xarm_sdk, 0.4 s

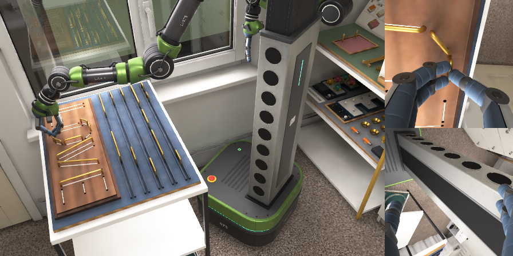R 66 -146 910, -65 27 -71, -76 -20 62, 126, tips 0 -75 146, 12 74 147, -12 74 147. L 476 699 846, 5 8 -100, 50 86 10, 0, tips 0 8 144, 12 -6 146, -12 -7 146. Base. Camera -614 1145 1754, 49 -56 -67, -78 -62 -5
right.set_servo_cartesian([65.5, -145.6, 910.2, 139.2, 19.6, -91.7])
right.set_gripper_position(850)
right.move_thumb(0.0, -74.9, 145.6)
right.move_index(11.5, 73.6, 146.7)
right.move_middle(-11.5, 73.6, 146.7)
left.set_servo_cartesian([476.0, 698.7, 846.4, 174.5, 0.3, 149.6])
left.set_gripper_position(0)
left.move_thumb(0.0, 8.2, 144.3)
left.move_index(11.5, -6.2, 145.9)
left.move_middle(-11.5, -6.7, 146.1)
base.move(0.0, 0.0, 0.0)

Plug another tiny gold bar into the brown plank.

right.set_servo_cartesian([65.7, -145.2, 910.4, 139.2, 19.6, -91.7])
left.set_servo_cartesian([474.1, 696.7, 832.0, 174.9, 0.3, 149.6])
left.move_thumb(0.0, 3.8, 142.6)
left.move_index(11.5, -3.2, 144.7)
left.move_middle(-11.5, -3.8, 144.6)
base.move(0.0, -0.1, 0.0)
